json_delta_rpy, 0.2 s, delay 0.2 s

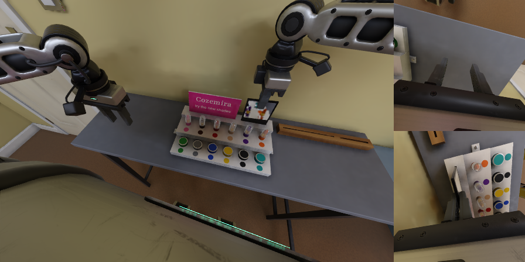R 464 -77 153, 0 -7 -100, -100 -7 0, 4. L 290 336 121, 0 0 -100, -7 100 0, 48. Base. Head 18 55. Camera 109 22 443, 54 18 -82, 31 -95 0

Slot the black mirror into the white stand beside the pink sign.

{"right": {"position": {"x": 0.7, "y": -3.8, "z": -4.0}, "rotation": {"roll": 1.4, "pitch": -0.1, "yaw": 0.0}, "grip": 0.00}}
